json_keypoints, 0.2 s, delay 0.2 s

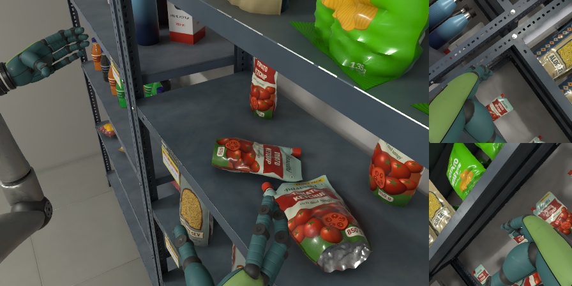R 450 -31 1438, 36 92 16, 84 -40 37, 96, tips 15 -12 123, 21 106 124, 4 106 125, -13 107 122, -28 104 102. L 361 519 1462, 78 -60 15, -59 -80 -12, 96, tips 15 36 106, 21 -130 107, 4 -131 108, -13 -131 105, -30 -121 88. Camera 301 -336 1800, 33 74 -59, 91 -42 -2
{"right": {"points": [406.1, -141.1, 1418.0, 401.1, -7.9, 1416.1, 498.3, -54.1, 1459.4], "thumb": [14.9, -12.0, 123.1], "index": [21.1, 105.6, 124.3], "middle": [3.9, 106.3, 125.3], "ring": [-12.6, 106.7, 121.6], "little": [-28.2, 104.3, 102.2]}, "left": {"points": [266.7, 591.2, 1443.2, 326.7, 472.8, 1454.6, 394.9, 565.5, 1468.8], "thumb": [15.3, 36.0, 106.2], "index": [21.0, -129.9, 106.7], "middle": [3.9, -130.5, 108.1], "ring": [-12.7, -130.7, 104.6], "little": [-29.7, -121.5, 87.7]}}

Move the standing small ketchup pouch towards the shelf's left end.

{"right": {"points": [406.2, -141.1, 1418.0, 401.2, -7.9, 1416.1, 498.4, -54.2, 1459.4]}, "left": {"points": [315.9, 561.7, 1435.7, 390.3, 451.1, 1434.3, 448.7, 551.1, 1441.8], "thumb": [15.9, 36.1, 106.7], "index": [21.0, -129.7, 107.2], "middle": [3.9, -130.9, 107.8], "ring": [-12.7, -130.8, 104.5], "little": [-30.9, -124.8, 83.3]}}
